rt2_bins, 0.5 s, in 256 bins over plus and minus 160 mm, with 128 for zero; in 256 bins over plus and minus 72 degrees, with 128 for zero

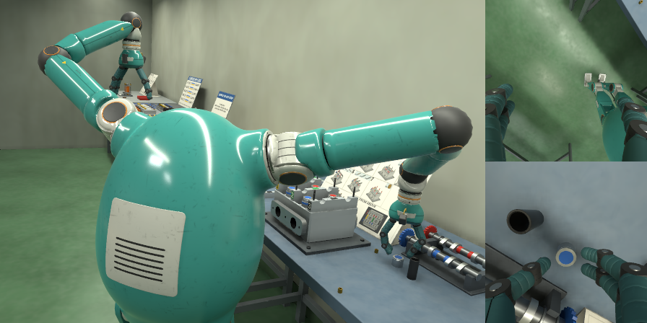R 289 -514 909, 0 0 -100, 8 100 0, 38, tips 0 -28 146, 12 27 147, -12 26 147. L 337 430 1256, 0 0 -100, 0 -100 0, 126, tips 0 75 145, 12 -74 147, -12 -74 147. Base. Camera -881 -451 1400, 91 33 -24, 36 -93 7

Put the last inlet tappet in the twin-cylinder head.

0 128 127 116 128 129 128 181 128 130 128 128 126 128 128 126 128 128 128 128 128 128 128 0 128 128 128 128 128 128 128 128 128 128 128 128
